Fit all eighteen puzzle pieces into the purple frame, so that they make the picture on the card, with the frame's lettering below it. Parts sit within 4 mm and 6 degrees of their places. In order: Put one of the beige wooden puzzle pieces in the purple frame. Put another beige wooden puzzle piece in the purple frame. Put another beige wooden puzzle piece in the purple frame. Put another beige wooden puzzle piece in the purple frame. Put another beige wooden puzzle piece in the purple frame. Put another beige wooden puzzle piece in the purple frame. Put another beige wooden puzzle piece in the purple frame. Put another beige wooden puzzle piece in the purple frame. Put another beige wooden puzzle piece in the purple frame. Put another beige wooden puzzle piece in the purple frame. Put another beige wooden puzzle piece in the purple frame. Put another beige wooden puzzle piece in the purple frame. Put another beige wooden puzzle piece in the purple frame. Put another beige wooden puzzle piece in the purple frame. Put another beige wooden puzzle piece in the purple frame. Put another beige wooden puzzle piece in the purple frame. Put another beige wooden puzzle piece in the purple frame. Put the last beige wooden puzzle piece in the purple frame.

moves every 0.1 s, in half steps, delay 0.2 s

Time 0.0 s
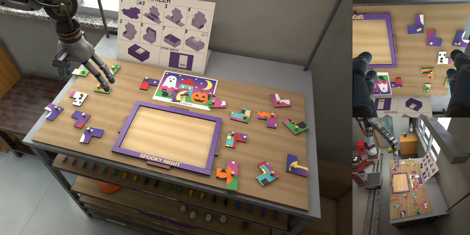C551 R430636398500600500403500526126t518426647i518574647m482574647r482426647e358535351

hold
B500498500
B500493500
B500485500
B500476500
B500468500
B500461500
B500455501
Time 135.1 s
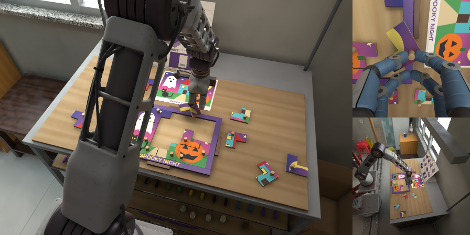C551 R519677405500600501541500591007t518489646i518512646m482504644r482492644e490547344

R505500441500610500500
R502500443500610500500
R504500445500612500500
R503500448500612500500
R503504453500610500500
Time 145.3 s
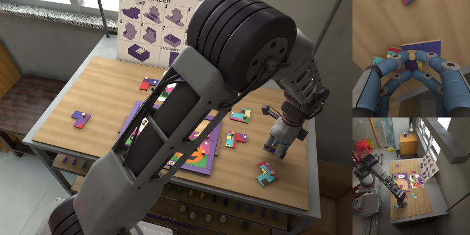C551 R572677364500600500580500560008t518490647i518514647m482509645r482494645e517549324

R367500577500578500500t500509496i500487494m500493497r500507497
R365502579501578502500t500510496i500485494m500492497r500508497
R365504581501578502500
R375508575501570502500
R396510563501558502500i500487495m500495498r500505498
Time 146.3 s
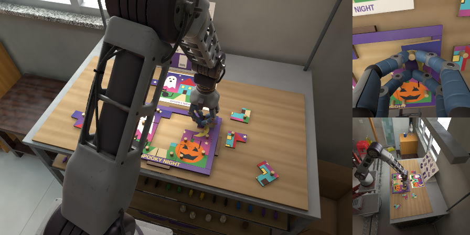C551 R520681395500600500593500464007t518490647i518513647m482508644r482495645e492546341

Rt500505498i500492497m500501500r500500499
Ri500493497r500499500
Rt500507497i500490496m500497499r500502499
R497508500504502499500t500508496i500488495m500495498r500505498
R496516501507502499500t500509496i500487495m500494498
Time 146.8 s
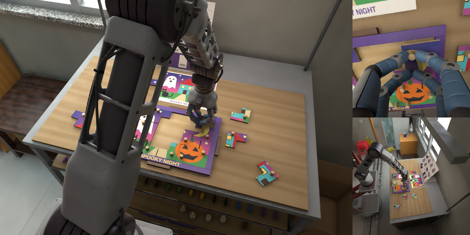C551 R520681395500600500593500463007t518490647i518513647m482509645r482494644e492546342

R496520501507502499500r500505498
R498520501i500486495r500505498
R500516500m500495498
R499512498
R499506496i500487495
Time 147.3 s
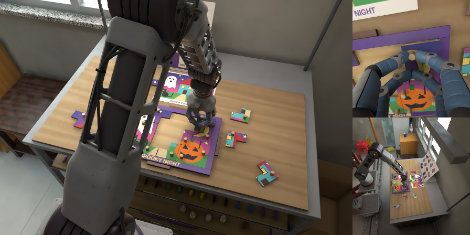C551 R519686395501600504593501462006t518490647i518513647m482508644r482495644e492547343

R499504496
R500508500496500501500t500508497i500488495m500496498r500504498
R500510503491500502500
R503508503491500502500m500497499r500503499
R506502501t500507497i500489496
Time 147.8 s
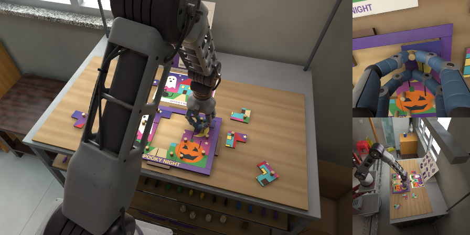C551 R519688395500600501593500462007t518490647i518513647m482508644r482495644e493549345

Rm500498499
R501502502i500490496r500502499
Rm500498499
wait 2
Rt500503499i500495499m500499500r500501500
Rt500501500i500499500m500499500r500501500
Rt500499500i500501500m500501500r500499500
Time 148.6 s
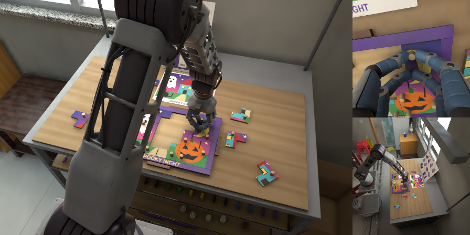C551 R520688395500600499593500462009t518489647i518515647m482509645r482494645e494550346

hold
Rt500499500i500501500m500502500r500498500
Rt500499500i500501500
Rt500494499i500505499m500505500r500494500
Rt500491499i500508499m500510501r500489501
Rt500489500i500510500m500514502r500486502
Ri500506500r500488502
Rt500496500m500506501r500492501
hold
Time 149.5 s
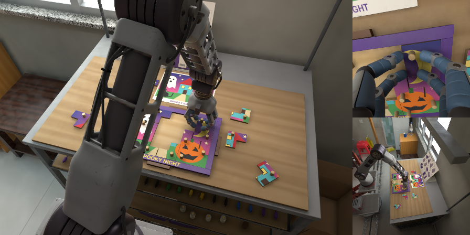C551 R520688395500600499593500462030t518477647i518524647m482522646r482481646e494550346

hold
hold
R500496500
R500488500
R500476500
R500468500
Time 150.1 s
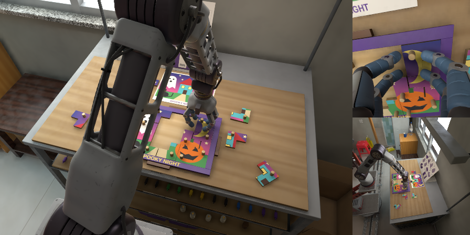C551 R520687395500600499593500462032t518476647i518524647m482524647r482477646e493549345

R506464501500494500500
R513466500500484500500
R530470501500464500500
R547478503500440500500
R565488506500418500500
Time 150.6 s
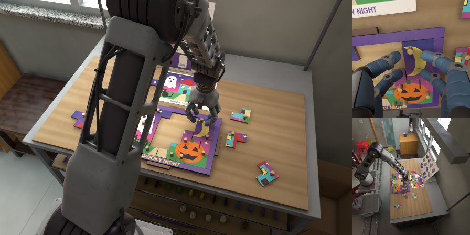C551 R522679395500600500596500473032t518476647i518524647m482524647r482477646e492545341

R577496508500402500500
R586500512499392498500
R588502515499388498500
R585500518500388500500
R582500520500388500500
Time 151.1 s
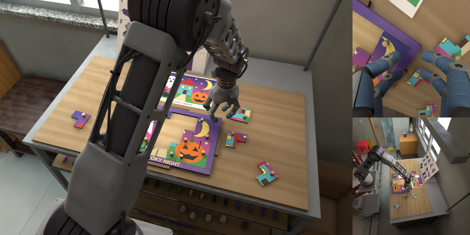C551 R541677398500600499585500552032t518476647i518524647m482524647r482477646e501550342

R580502524502388499500
R577506524500388500500
R569512523500396500500
R555514519500414500500
R538518515502436499500
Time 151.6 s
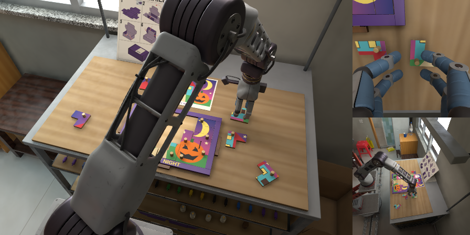C551 R561678403500600500507500600032t518476647i518524647m482524647r482477646e512560345

R525520508500458500500
R514518504500476500500
hold
hold
hold
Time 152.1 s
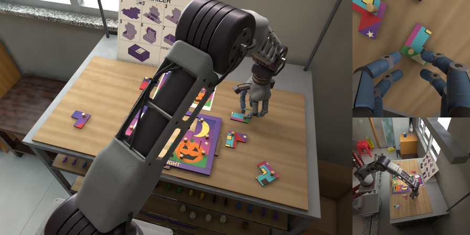C551 R567682405499600500473500596032t518476647i518524647m482524647r482477646e516566347

R500512500t500503500i500496500m500497500r500503500
R500524500500498500500t500505500i500495500m500495500r500505500
R502532499i500495500
R502526499t500505500i500495500m500495500r500505500
R501522502t500505500i500495500m500495500r500505500
R498514501t500505500i500495500m500495500
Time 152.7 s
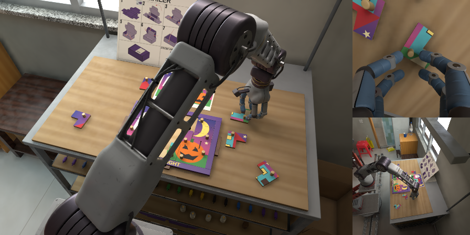C551 R567687405500600500472500596023t518481646i518520647m482519647r482481646e518568348

R500506500t500505500i500495500m500495500r500505500
Rt500505500i500495500m500495500r500505500
Rt500504500i500495500m500495500r500505500
R500500500500498500500t500502499i500496499m500497499r500503499
Rt500505497i500492496m500493497r500506497
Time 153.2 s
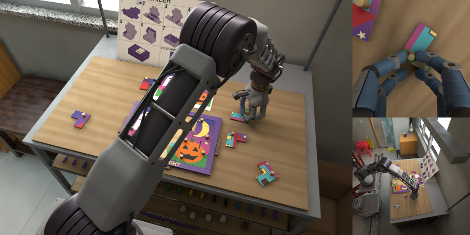C551 R567689405500600500472500596009t518488647i518514647m482513647r482487647e518569349

Rt500508496i500487494m500489495r500510495
hold
Rt500509497i500487495r500507497
Rr500507497
R500492500
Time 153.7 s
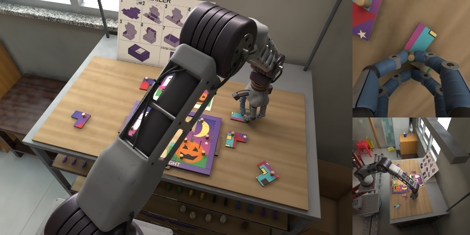C551 R567689405500600500472500596007t518489646i518512646m482506644r482493644e518569349

R500480500
R500466500
R500458500
R493458498500504500500
R482464494500510500500
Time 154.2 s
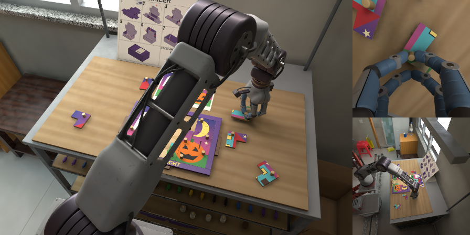C551 R567684405500600500472500596007t518489646i518512646m482506644r482494644e517566347

R460474484500522500500
R437482474500534500500
R411490462500548500500
R392496455500558500500
R381498448500562500500
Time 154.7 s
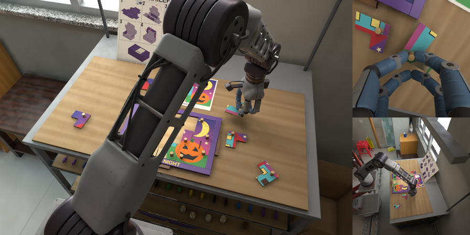C551 R555677401500600500494500600007t518489646i518512646m482506644r482494644e509556343

R377498449498564501500
R375500450500566503500
R375500450501566502500
R374500449500564500500
R373500450498564501500
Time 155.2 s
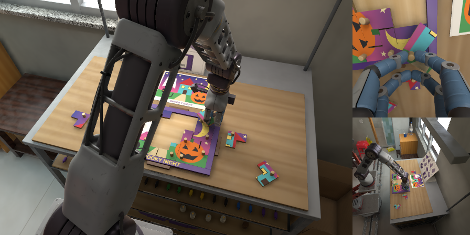C551 R525677388500600501547499588006t518489646i518512646m482506644r482494644e493542336

R372502453500566503500
R372504453500566503500
R383508457501560502500
R401510463500550500500
R429514474498538501500
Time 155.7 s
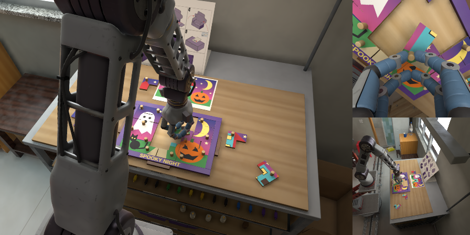C551 R494678376500600500586499551006t518489646i518512646m482506644r482494644e477535330

R452516486500526503500
R474514493500514503500
hold
R497502500
hold
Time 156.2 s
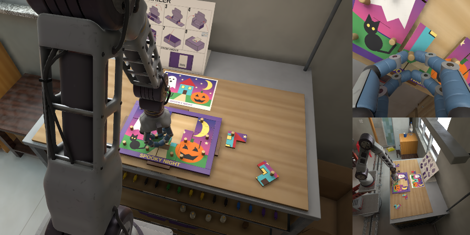C551 R482681372500600500595500533006t518489646i518512646m482506644r482494644e472534331

hold
R497510500499500496500
R493518501499500493500
R491522502499498493500
R496518501
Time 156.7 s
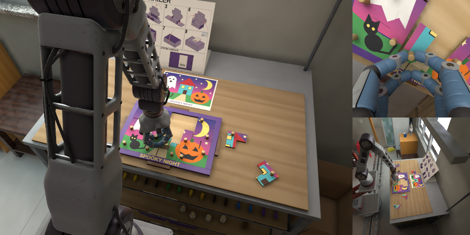C551 R482683372502600499595498532006t518489646i518512646m482506644r482494644e471535332

R498516501
R500512500
R498508501
R496504501
R497506500502500506500
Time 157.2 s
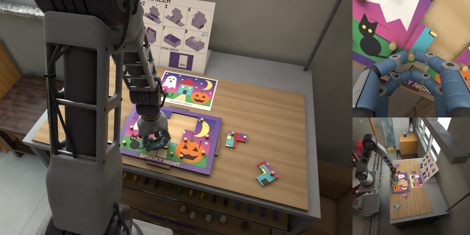C551 R481687372504600499594497533006t518489646i518512646m482506644r482494644e471537336

R502508499503500510500
R503508497
R499504496
hold
R500502497
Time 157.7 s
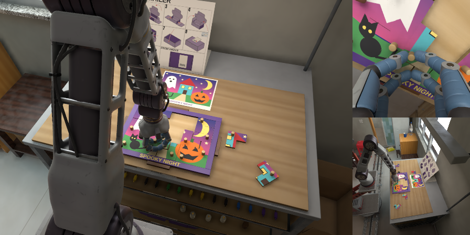C551 R481688372499600501594500533006t518489646i518512646m482506644r482494644e473538337

hold
hold
hold
Rt500504498i500493498m500497499r500503499
Rt500501500i500499500m500499500r500501500
Rt500499500i500501500m500501500r500499500
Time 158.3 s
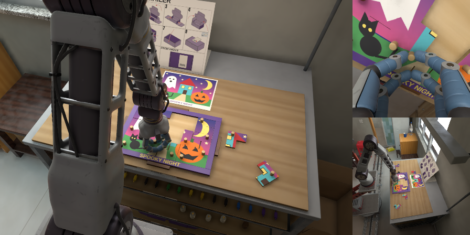C551 R481688371499600501594500533006t518489646i518512646m482506644r482494644e473538337

Rt500499500
Rt500499500i500501500m500501500r500499500
Rt500499500m500501500r500499500
Rt500495500i500505500m500505500r500495500
Rt500492500i500509499m500511501r500489501
Rt500490500i500510500m500514502r500487502
Ri500506500m500512502r500489502
hold
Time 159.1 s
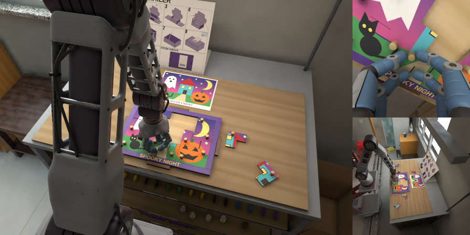C551 R481688371499600501594500533021t518482647i518519646m482513645r482486645e473538337

Rr500496501
Rm500502500
hold
R500496500
R500488500
R500476500
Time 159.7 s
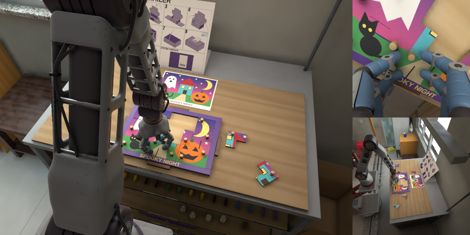C551 R481688371499600501594501533031t518476647i518523647m482523646r482477647e473538337

R500468500
R506464498500502500500
R519466495500504500500
R545470486500510500500
R575478477500514500500
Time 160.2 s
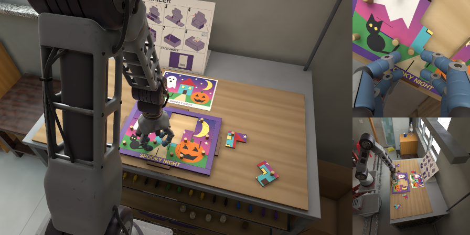C551 R482681371499600501595500532031t518476647i518523647m482523646r482477647e472534329

R604488465500520500500
R623494460499524498500
R635498456499526498500
R638500456499526498500
R638502453499526498500
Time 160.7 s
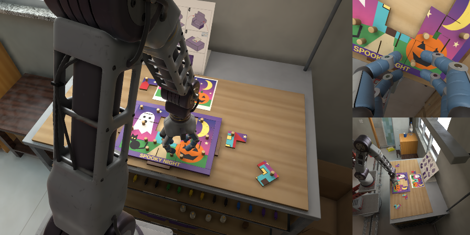C551 R508677363499600501599501515031t518476647i518523647m482524646r482477647e484533322

R638502456499526498500
R638500456499526498500
R639500457499526498500
R638502456499526498500
R638508456499526498500
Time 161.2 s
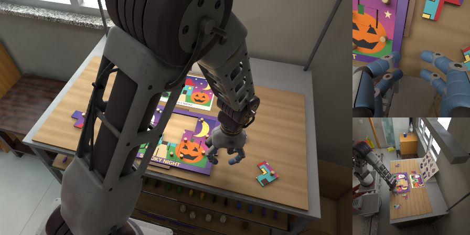C551 R542677352499600501600501493031t518476647i518523647m482524646r482477647e501537317

R626512460499524498500
R607514466499520498500
R576516476499514498500
R551520483499510498500
R528518493
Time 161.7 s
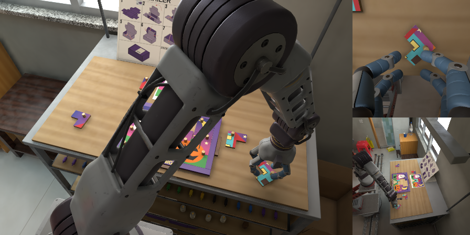C551 R570680342499600501597501474031t518476647i518523647m482524646r482477647e518545314

hold
hold
hold
R500512500t500504500i500496500m500497500r500504500
R500524500t500505500i500495500m500495500r500505500
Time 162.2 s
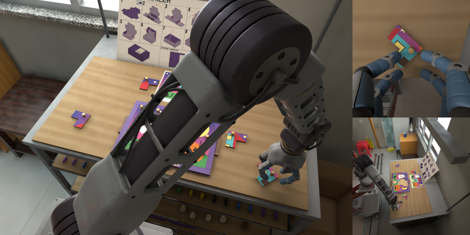C551 R574682342500600500596500472031t518476647i518523647m482524646r482477647e521547314

R502532499500498500500t500505500i500495500r500505500
R500528500t500505500i500495500m500495500r500505500
R500520500t500505500i500495500m500495500r500505500
R500514500t500505500i500495500m500495500r500505500
Rt500505500i500495500m500495500r500506500
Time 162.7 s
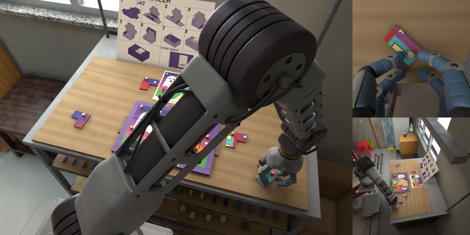C551 R574688341500600500596500473017t518484647i518517647m482517646r482483647e524550315

Rt500505500i500495500m500495500r500506500
Rt500501500i500498500m500498500r500502500
Rt500503498i500494497m500496498r500505497
Rt500506497i500489495m500492496r500508496
Rt500509496i500487494m500489495r500511495
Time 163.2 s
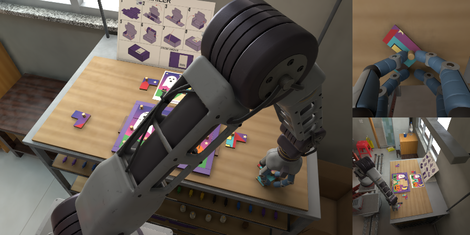C551 R574689341500600500596500473009t518488647i518513647m482512646r482489646e524551316

Rt500509496
Rt500510496i500488495r500507497
hold
R500492500
R500480500
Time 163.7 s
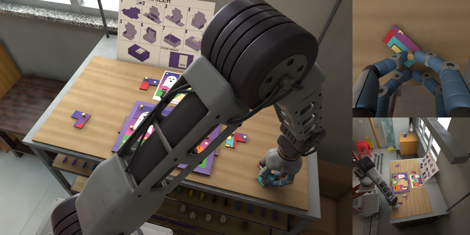C551 R574689341500600500596500473006t518489646i518512646m482507644r482495644e524551316

R500466500
R500458500
R493458504500502500500
R481464508500506500500
R455476521500512500500
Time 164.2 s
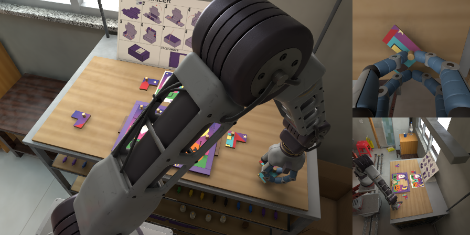C551 R574681341500600500596500473006t518489646i518512646m482507644r482495644e520546314

R426482533500522500500
R396490547500530500500
R376496554500534500500
R365500560500538500500
R361500561501540502500
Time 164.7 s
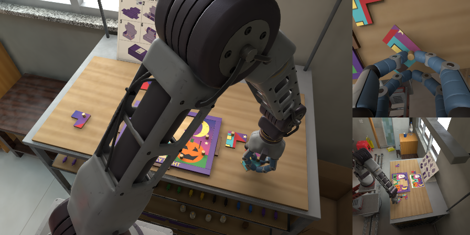C551 R554677350500600500589500455006t518489646i518512646m482507644r482495644e507540317

R362500563501540502500
R364500561501538502500
R365500563501538502500
R364504561501540502500
R374508558501538502500
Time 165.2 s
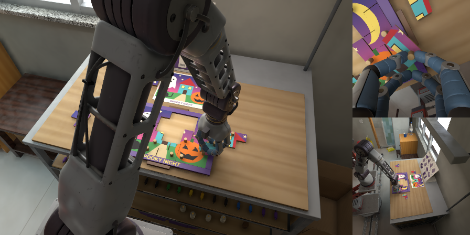C551 R520677366501600500569500428006t518489646i518512646m482507644r482495644e490535324

R395512549501532502500
R424514537500522503500
R451518525500514503500
R473514515501508502500
hold
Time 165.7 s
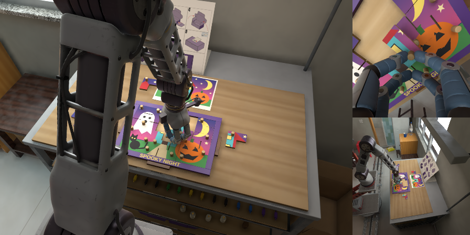C551 R496680377500600500550500414006t518489646i518512646m482507644r482495644e479536332

hold
hold
R500500500
R500502500
R498510501502500506500
R498518501505500509500
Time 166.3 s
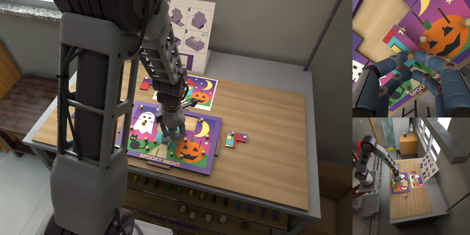C551 R495681377500600500549500413006t518489646i518512646m482507644r482495644e478537333

R498522501505500509500
R500520500
R500516500
R500510500
R504506499
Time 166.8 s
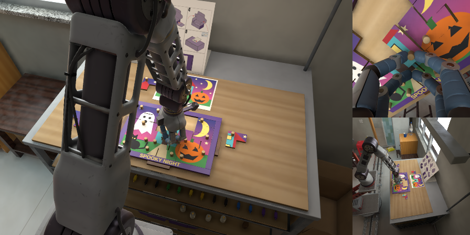C551 R494686377495600503549505413006t518489646i518512646m482507644r482495644e482539336

R506504498
R506502498
hold
R500506500498500494500
R497510500497500490500
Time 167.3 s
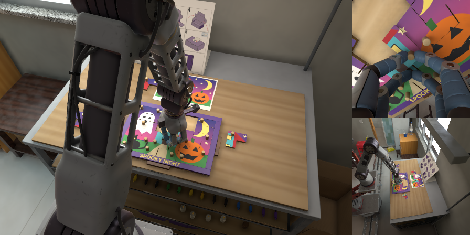C551 R495687377495600503549505413006t518489646i518512646m482507644r482495644e482540337

hold
R497500497
R499500498
hold
hold
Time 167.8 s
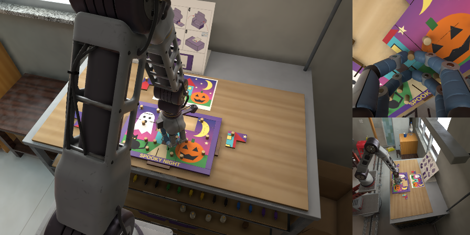C551 R495688377499600501549502413006t518489646i518512646m482507644r482495644e481540338

hold
Rt500507497i500491497m500495498r500505498
Rt500502499i500497499m500498499r500502499
R500502500t500499500i500501500m500501500r500499500
hold
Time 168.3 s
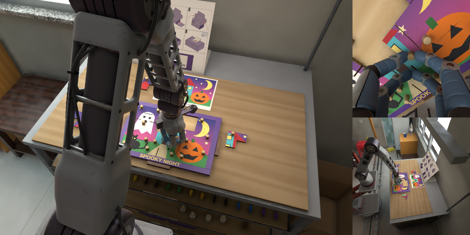C551 R495688377499600501549502413007t518489646i518512646m482507644r482494644e481540338

Rt500499500i500501500m500501500r500499500
Rt500499500m500501500r500499500
Rt500497500i500503500m500503500r500497500
Rt500493500i500507500m500508501r500491501
Rt500490500i500512500m500513502r500486502
Ri500510500m500512502r500487502
Ri500508500r500491501
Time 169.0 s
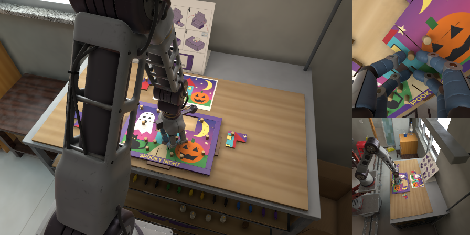C551 R495689377499600501549502413022t518481646i518519646m482515645r482486645e481540338

Ri500505500r500495501
hold
Rm500502500
R500498500r500499500
R500490500i500500501
R500482500i500498500
R500472500i500497500
